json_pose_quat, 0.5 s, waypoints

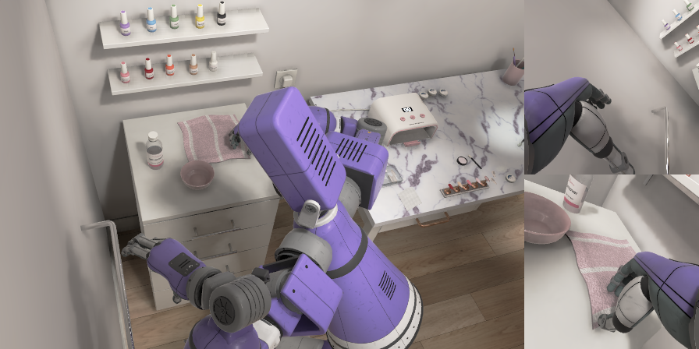R 464 -357 793, 1 0 -100, 100 -2 1, 40, tips 15 20 124, 21 74 125, 4 74 125, -12 75 122. L 285 347 1268, 45 6 -89, -87 28 -42, 96, tips 15 12 123, 21 -106 124, 4 -106 125, -13 -107 122. Camera 16 651 2078, 21 -58 -79, -88 -46 11
{"right": {"position": [0.464, -0.357, 0.793], "rotation": [0.006, 0.713, 0.701, 0.004], "gripper": 0.040, "thumb": [0.015, 0.020, 0.124], "index": [0.021, 0.074, 0.125], "middle": [0.004, 0.074, 0.125], "ring": [-0.012, 0.075, 0.122]}, "left": {"position": [0.285, 0.347, 1.268], "rotation": [0.201, -0.590, 0.773, -0.116], "gripper": 0.096, "thumb": [0.015, 0.012, 0.123], "index": [0.021, -0.106, 0.124], "middle": [0.004, -0.106, 0.125], "ring": [-0.013, -0.107, 0.122]}}

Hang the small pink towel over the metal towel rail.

{"right": {"position": [0.464, -0.357, 0.777], "rotation": [0.006, 0.713, 0.701, 0.005], "thumb": [0.015, 0.019, 0.124], "middle": [0.004, 0.075, 0.126], "ring": [-0.012, 0.076, 0.122]}}
